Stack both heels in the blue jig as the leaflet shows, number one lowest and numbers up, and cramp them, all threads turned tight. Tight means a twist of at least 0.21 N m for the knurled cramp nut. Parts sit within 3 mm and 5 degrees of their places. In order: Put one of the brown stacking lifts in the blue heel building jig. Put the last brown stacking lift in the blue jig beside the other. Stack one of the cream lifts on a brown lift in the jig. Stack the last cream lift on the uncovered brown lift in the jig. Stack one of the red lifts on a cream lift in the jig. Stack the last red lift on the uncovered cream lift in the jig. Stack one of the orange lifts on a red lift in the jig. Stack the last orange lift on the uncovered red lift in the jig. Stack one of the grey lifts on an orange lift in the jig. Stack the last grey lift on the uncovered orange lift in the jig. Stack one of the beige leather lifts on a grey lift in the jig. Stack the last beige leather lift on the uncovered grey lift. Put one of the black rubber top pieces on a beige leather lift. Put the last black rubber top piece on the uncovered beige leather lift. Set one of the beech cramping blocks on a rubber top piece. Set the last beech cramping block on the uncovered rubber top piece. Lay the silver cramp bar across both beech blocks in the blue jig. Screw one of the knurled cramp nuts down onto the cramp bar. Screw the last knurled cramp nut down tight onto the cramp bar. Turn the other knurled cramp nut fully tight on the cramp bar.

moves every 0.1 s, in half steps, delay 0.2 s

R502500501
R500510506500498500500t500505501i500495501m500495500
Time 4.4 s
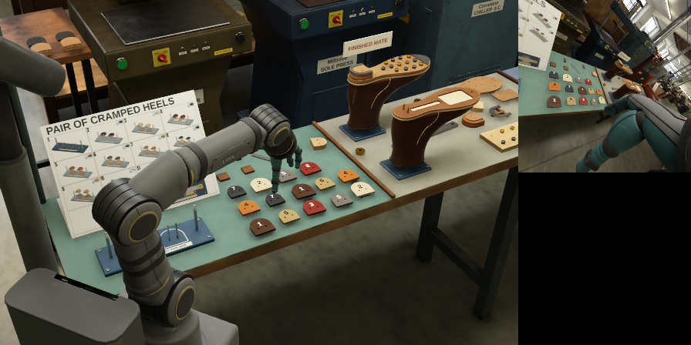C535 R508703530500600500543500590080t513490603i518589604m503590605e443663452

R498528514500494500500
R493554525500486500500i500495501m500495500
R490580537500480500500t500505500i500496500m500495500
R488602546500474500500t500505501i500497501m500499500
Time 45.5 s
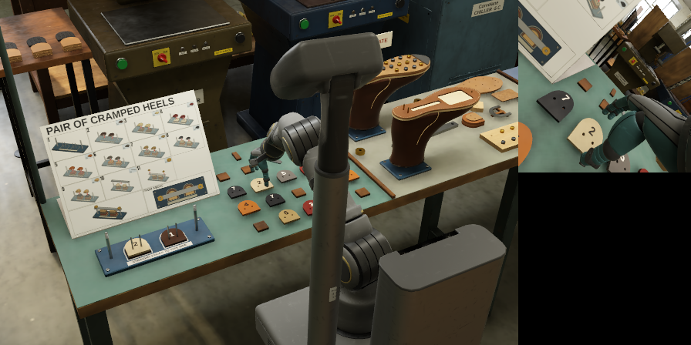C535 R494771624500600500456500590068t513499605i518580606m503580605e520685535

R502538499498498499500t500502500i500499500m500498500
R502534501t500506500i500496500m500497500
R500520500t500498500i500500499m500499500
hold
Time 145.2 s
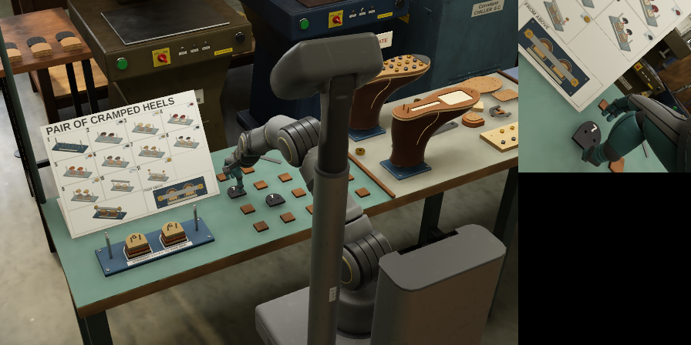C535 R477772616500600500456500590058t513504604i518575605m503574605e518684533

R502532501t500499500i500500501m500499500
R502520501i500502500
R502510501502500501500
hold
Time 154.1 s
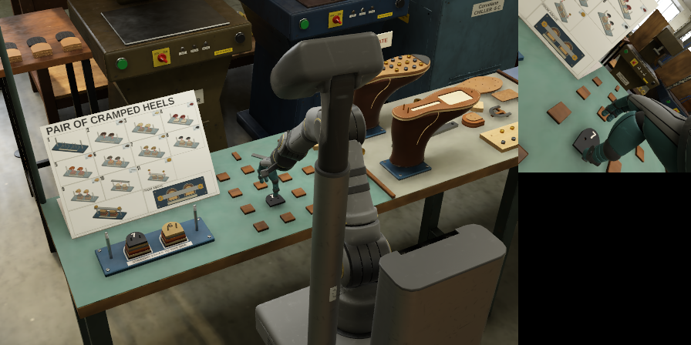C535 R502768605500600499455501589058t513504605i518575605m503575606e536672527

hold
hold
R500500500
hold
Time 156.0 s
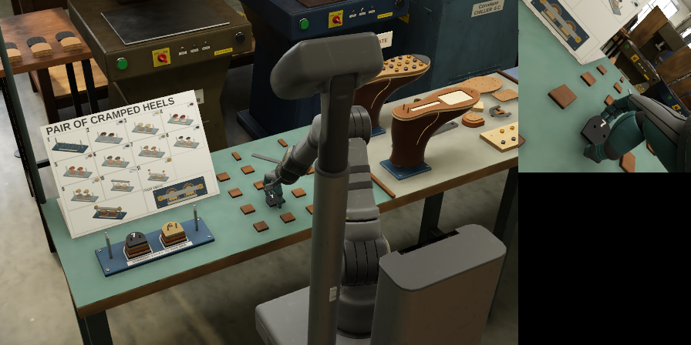C535 R504778606500600501456499590047t513510605i518570606m503569605e539676533

R500492500t500507500
R496480499t501517498i499490499m500495499
R489460495t502527494i499484497m500492498
R475442485t502525494
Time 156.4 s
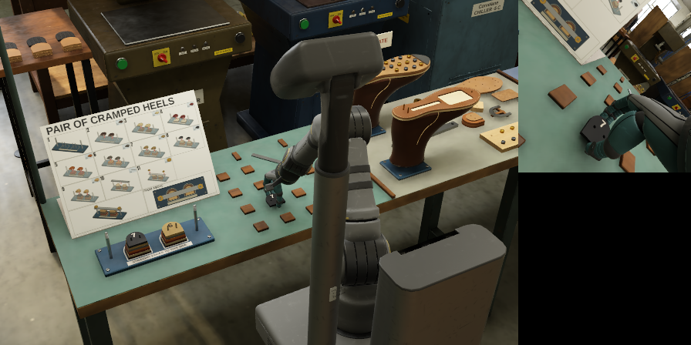C535 R504777606500600500456500590041t513513605i518567606m503567605e539675532

R455424474t501522495m501490498
R437414463t500513498i500490499m501493499
R423412455t500507499i500494500m501496500
R413418446t500505499i500495499
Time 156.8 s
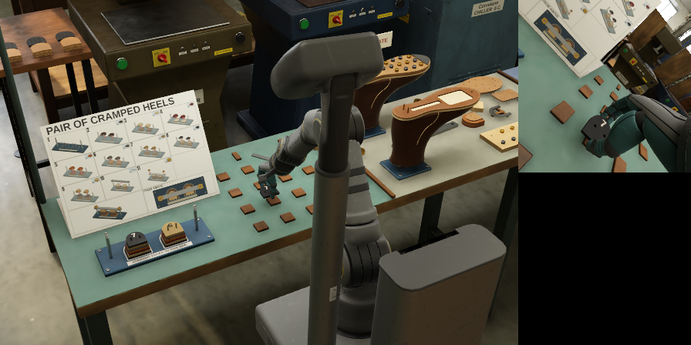C535 R497765602500600501456499590039t513514605i518567605m503566605e532670522

R404434442t500504499i500496499m500497499
R395450437i500497499m500497499
R389470436
R385484433t500509499i499496500
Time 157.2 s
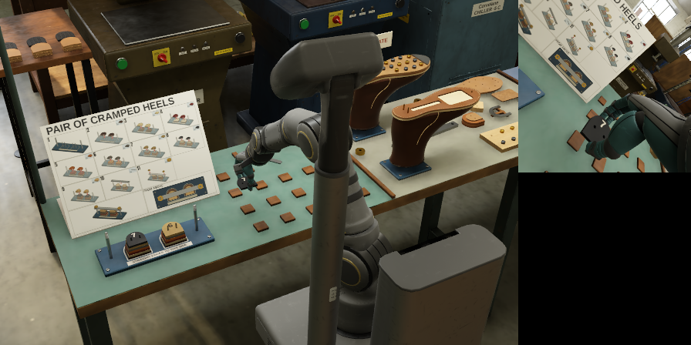C535 R480753592500600500456499590042t513511604i518566605m503565605e525666509

R386494431t500513498i499493499m500496499e444516454
R386498431t501516498i499491499m500494499
R386502431t501515498
R388508431500498500500t501513498i500492499
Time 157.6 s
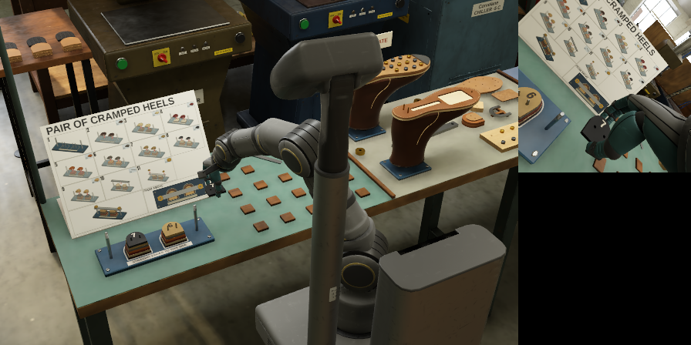C535 R460750580500600500456500590040t513513604i518566605m503566605e515669501

R397526438t501512498i500493499m500495499
R412544448t500510499i500494500m500496499
R445554467t500509499i500495500
R475554485t500508499
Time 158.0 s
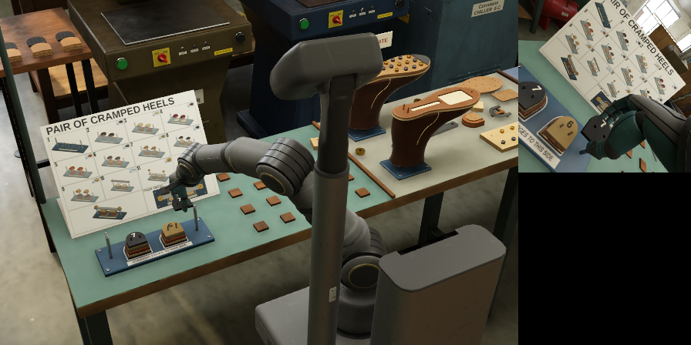C535 R441754569500600500456500590040t513513604i518566605m503565605e505675495

R495542497
R500526500
R502512501
hold
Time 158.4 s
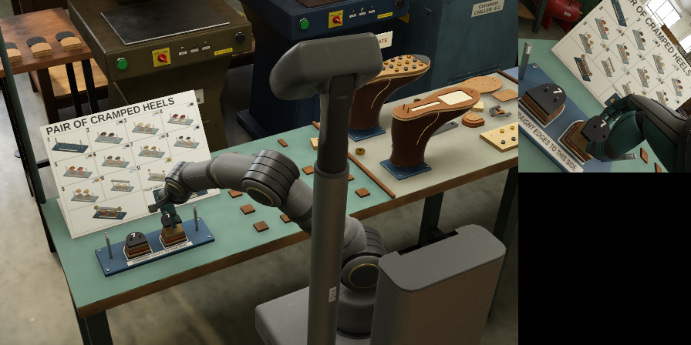C535 R438763566500600500456500590041t513512604i518566605m503566605e500679495

Rt500508499i499496499
hold
hold
Rt500509499i500495500
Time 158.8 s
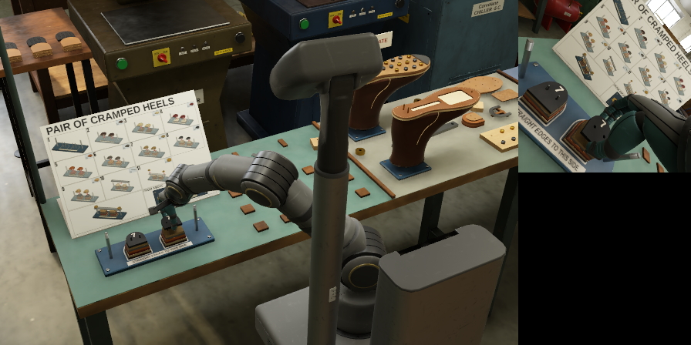C535 R438763566500600500456500590041t513512604i518566605m503565605e500679495

Rt500511499i500494500
hold
Rm501496499
Rt500510499
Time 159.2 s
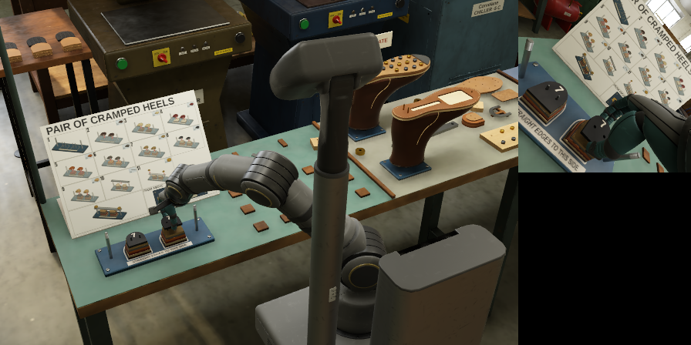C535 R438763566500600500456500590041t513512604i518566605m503566605e500679495

Rt500509499
Ri500495499
hold
R503500503
hold
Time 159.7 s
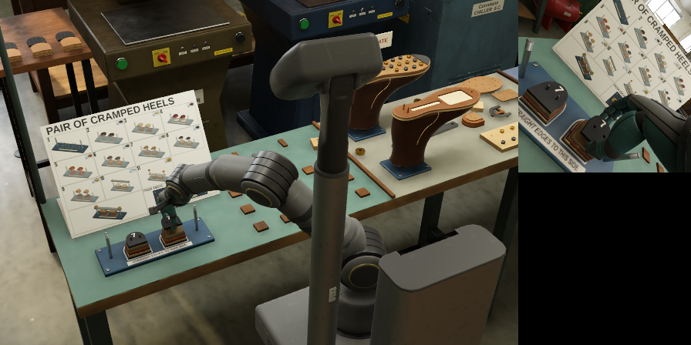C535 R438763566500600500456500590041t513512605i518566605m504566605e500679495

R503504503t501509499
R503508503t501510499
R501514502i499494500
hold
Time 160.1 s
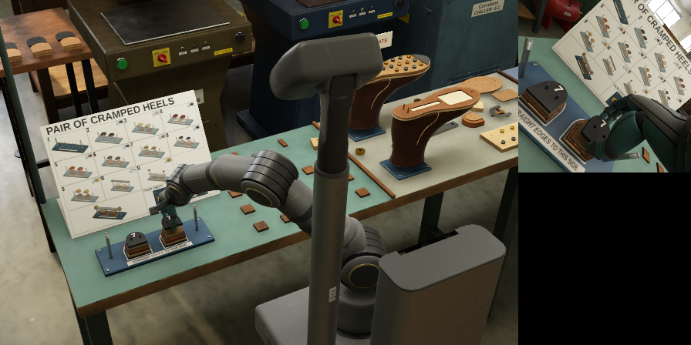C535 R438764567500600500456500590041t513512605i518566605m504566605e500679495

R502506501
hold
R502500501
hold
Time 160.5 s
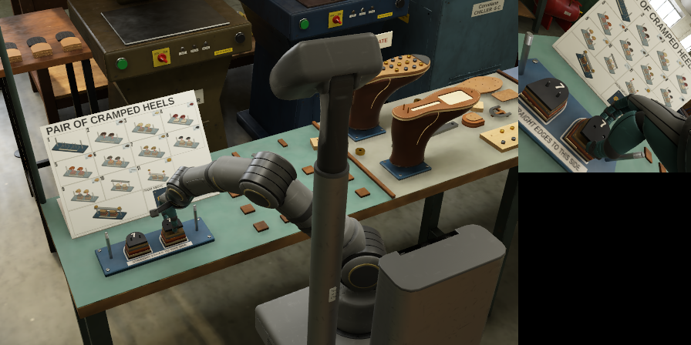C535 R438765567500600500456500590041t513512605i518566606m504566605e499680495

Rt500507499i500496499m500497499
R502508501t500502500i500499500m500499500
R502516501t500499500i500501500m500501500
R501516502t500499500i500501500m500501500
Rt500499500i500501500m500501500
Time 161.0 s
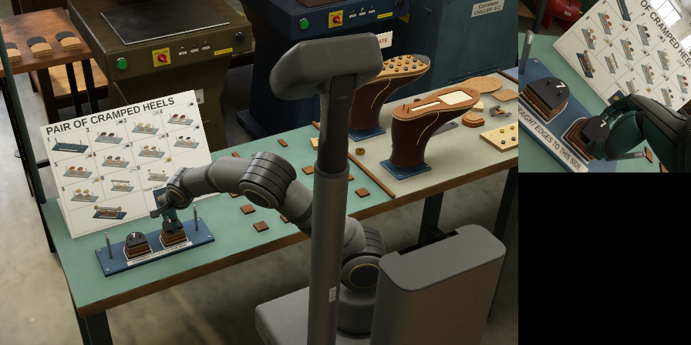C535 R438767567500600500456500590043t513511605i518567606m503566605e499680495

hold
hold
hold
R502498501t500497500i500503500m500503500
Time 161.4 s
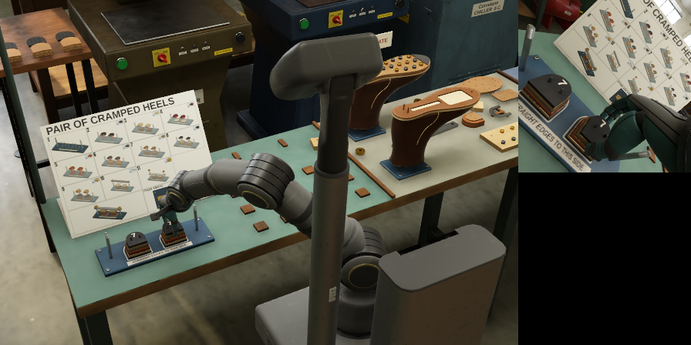C535 R438768567500600500456500590045t513510605i518568606m503567605e498681495

R502494501t500494500i500508500m500507500
R502478501
R503460503i500504500
R509434506498498499500m500502500
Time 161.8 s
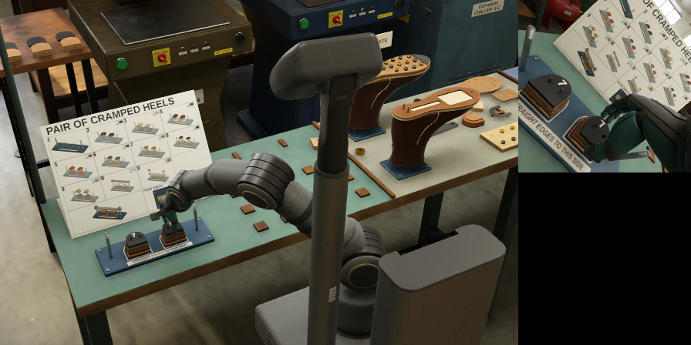C535 R438767567500600500456500590055t513506605i518575606m503573605e499680495

R521418514498494499500i500499500
R551424532500488500500
R582444551500480500500
R602470562500474500500
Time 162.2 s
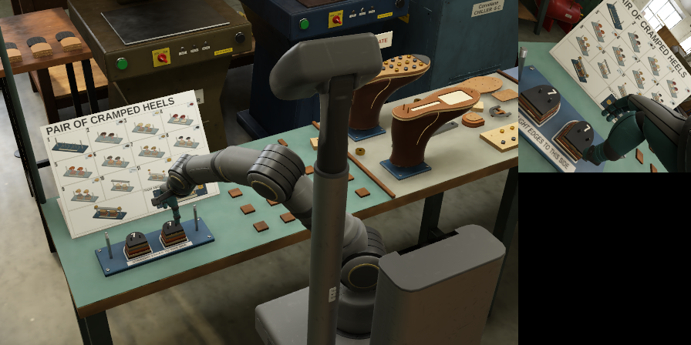C535 R442754569500600500453500588058t513504605i518575606m503574605e506674497

R610486568498472499500
R612496569500470500500
R612496569500470500500
R612494569500470500500
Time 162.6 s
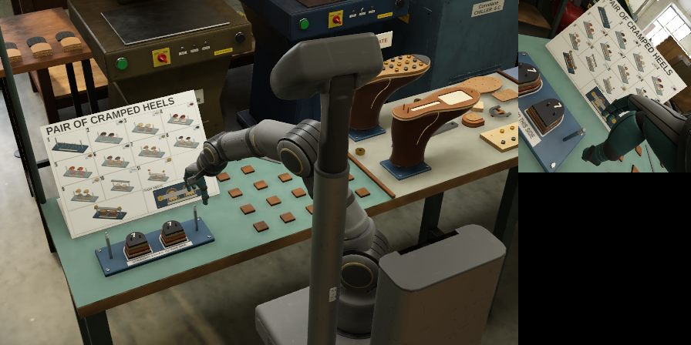C535 R460751580500600500439500579058t513504605i518575606m503574605e521667507

R612490571500472500500
R612482571500472500500
R610468568500472500500
R603452564500474500500
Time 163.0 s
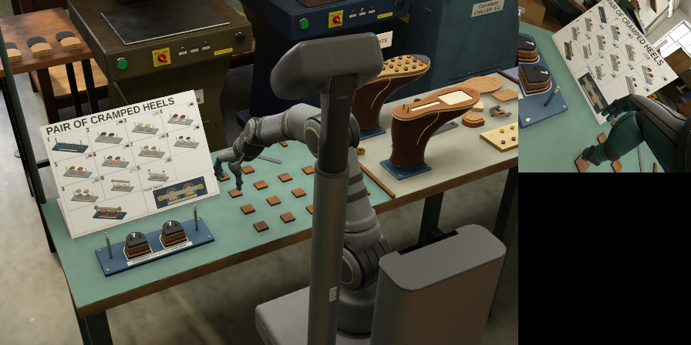C535 R480749592500600500426500567058t513504605i518575606m503574605e532666515

R596436558500474500500e521506522
R589422555500476500500
R582412551500478500500
R575412547500482500500
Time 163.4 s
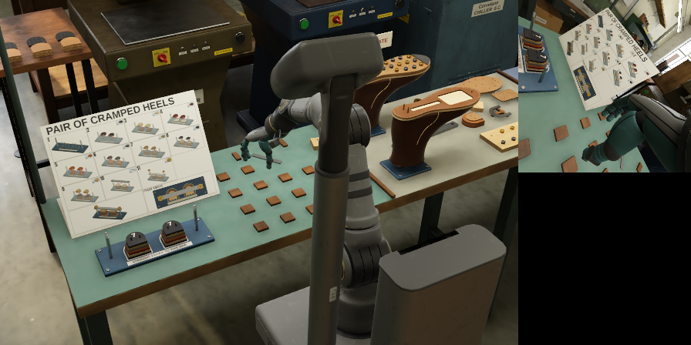C535 R497739603500600500416500554058t513504605i518575606m503574605e537667519

R568418541500484500500
R555434533500486500500
R541450525500490500500
R523472514
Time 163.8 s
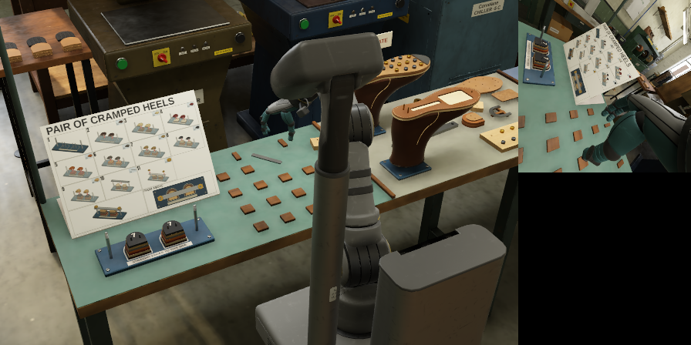C535 R509724610500600500411500545058t513504605i518575606m503574605e540670524

hold
hold
hold
hold
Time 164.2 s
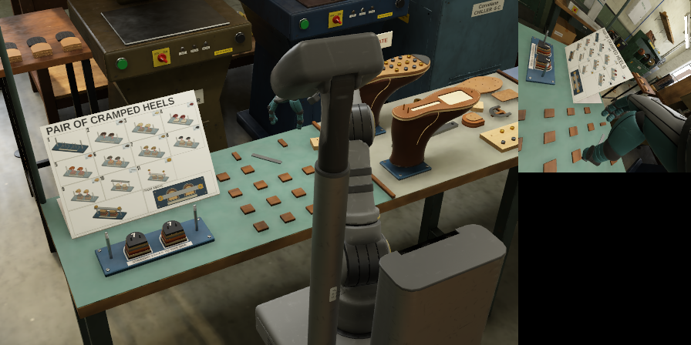C535 R512720612500600500410500543058t513504605i518575606m503574605e541671526

hold
hold
R498500501
hold
hold
R500500500
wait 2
B500498500
B501494500
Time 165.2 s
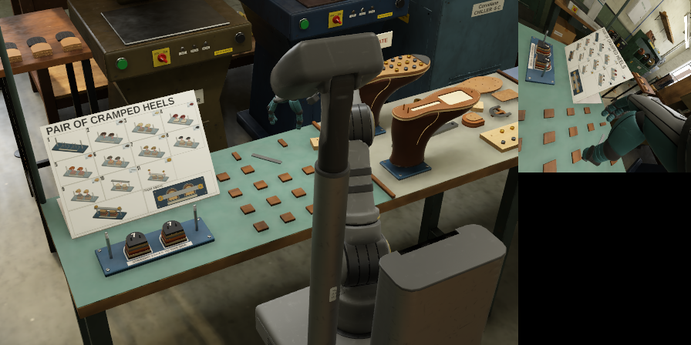C535 R512720612500600500410500543058t513504605i518575606m503574605e540671526

B502488500
B504482500
B505475500
B506469500
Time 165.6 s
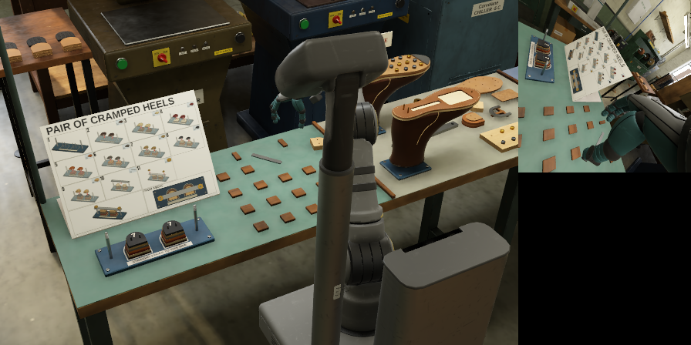C535 R516720615500600500410500543058t513504605i518575606m503574605e544671529

B507463500
B508458500
B509453500
B510448500
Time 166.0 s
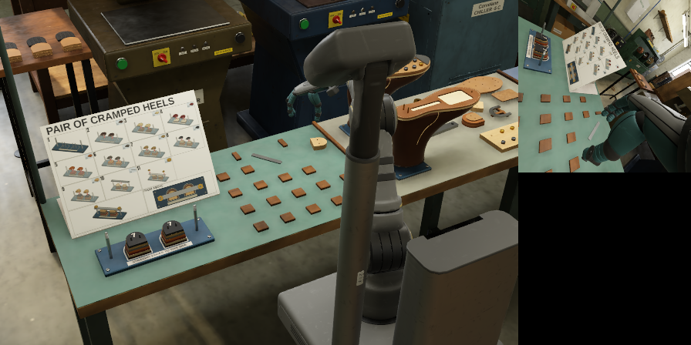C535 R528720624500600500410500543058t513504605i518575606m503574605e557671538

B511444500
B511440500
B512436501
B513433501
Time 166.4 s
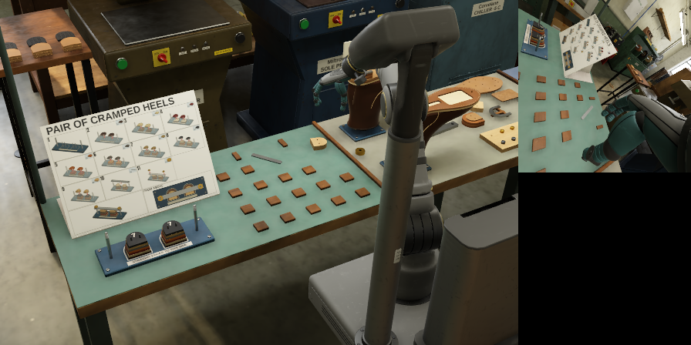C535 R548721639500600500410500543058t513504605i518575606m503574605e577671552

B513432500
B513430500
B513429500
B514428500
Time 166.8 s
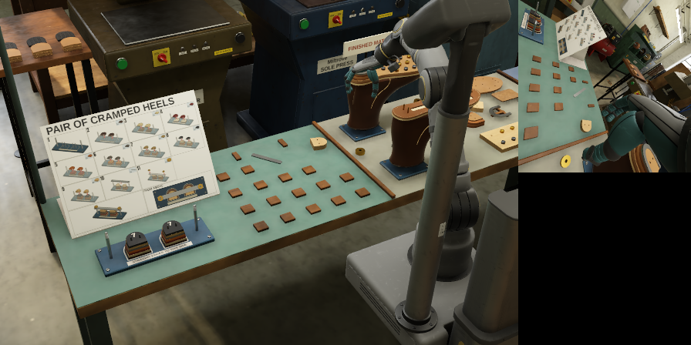C535 R572720657500600500410500543058t513504605i518575606m503574605e601671570

B514428500
B513428500
B513430500
B513432500
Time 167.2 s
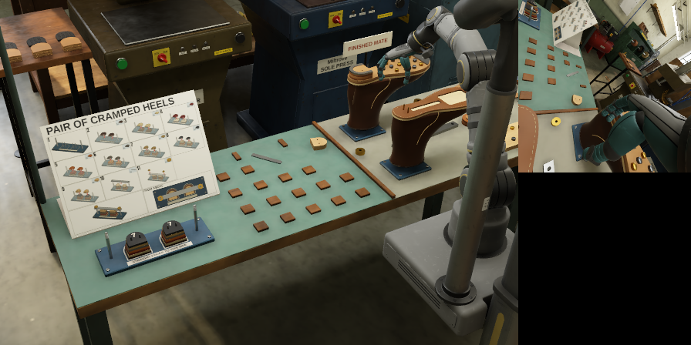C535 R598721676500600500410500543058t513504605i518575606m503574605e627671589

B513434500
B512436500
B511440500
B510444500
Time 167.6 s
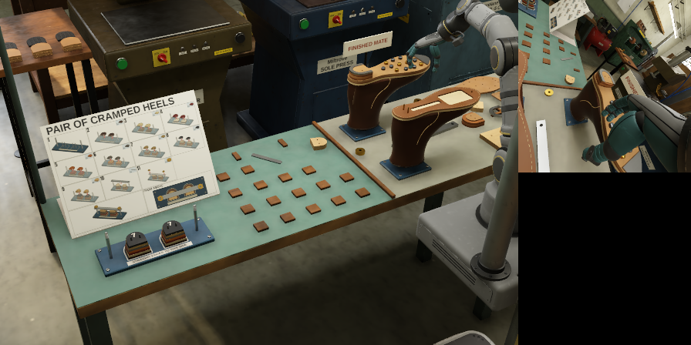C535 R622721693500600500410500543058t513504605i518575606m503574605e650671606

B510449500
B509453500
B508458500
B507464500
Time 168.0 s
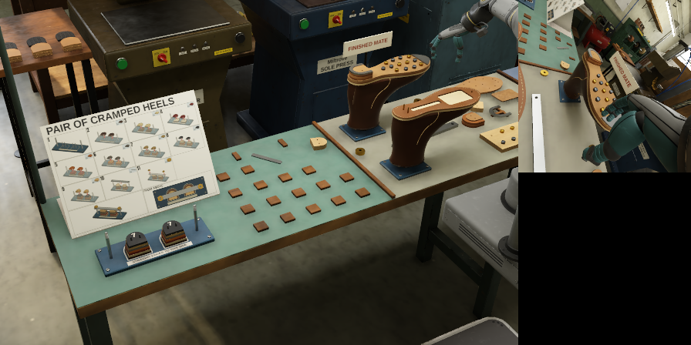C535 R640721707500600500410500543058t513504605i518575606m503574605e669671620

B506470500
B505476501
B503482501
B502488500
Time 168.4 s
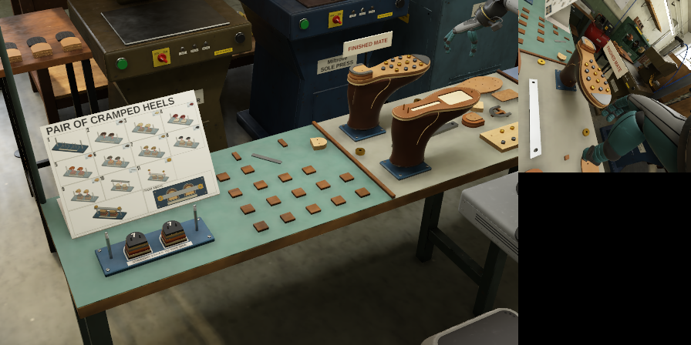C535 R652721715500600500410500543058t513504605i518575606m503574605e680671628

B501494499
hold
hold
hold
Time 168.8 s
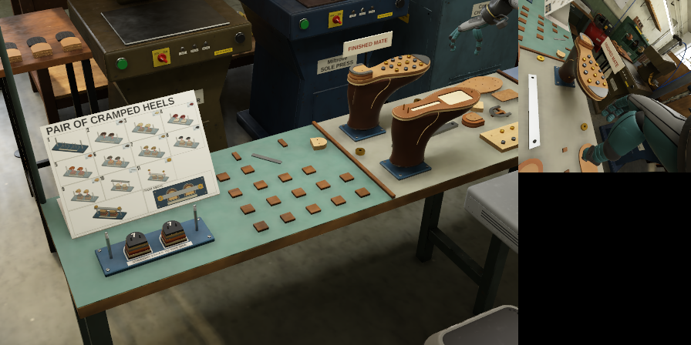C535 R654721717500600500410500543058t513504605i518575606m503574605e683671630

hold
R503516503
R507534504500498500500
R513562507500496500500
R518582511500494500500
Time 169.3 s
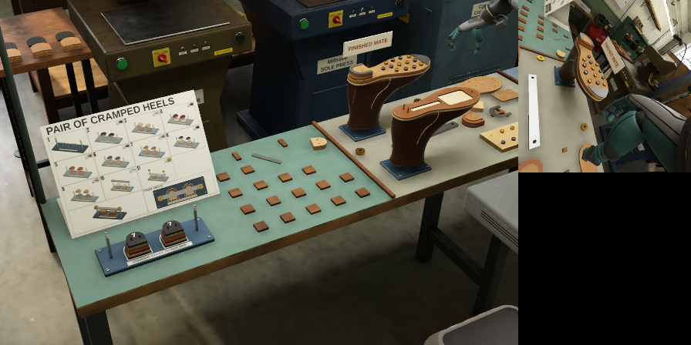C535 R654722717500600500410500543058t513504605i518575606m503574605e683671631

R523602514500494500500
R528608520500492500500
R542604528500490500500
R555594535500486500500
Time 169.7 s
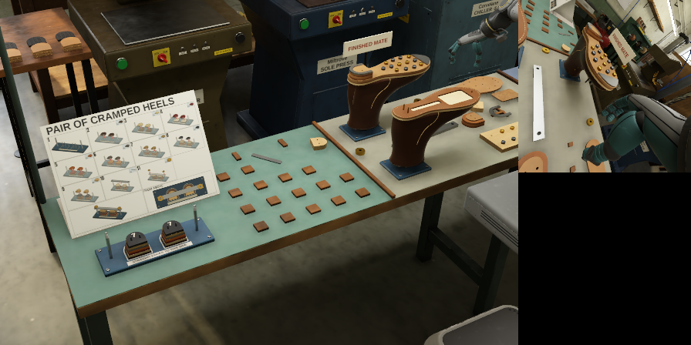C535 R657737719500600500408500539058t513504605i518575606m503574605e684675636

R565588542500482500500
R567588543500480500500
R562588539500482500500
R551584532502486501500
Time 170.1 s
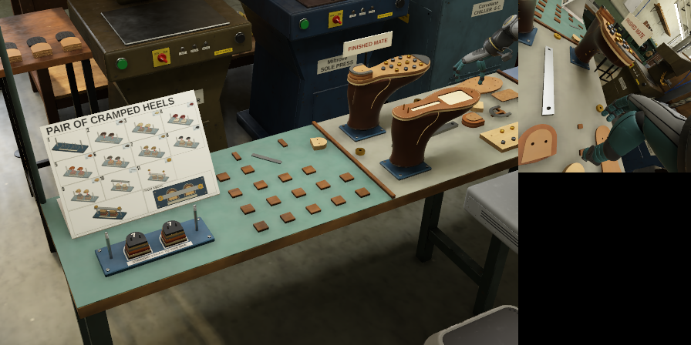C535 R667754725500600500405500531058t513504605i518575606m503574605e689686647

R538570522502490501500
R525554515
R514534508501496498500
R507520504
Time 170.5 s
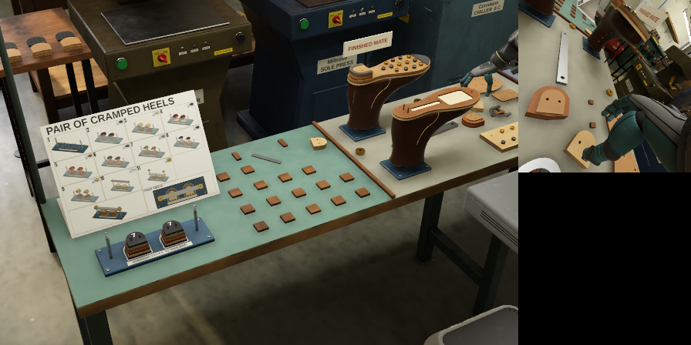C535 R676768731499600500403499522058t513504605i518575606m503574605e693698655

hold
hold
hold
R502514501500502500500t500502500i500499500m500498500
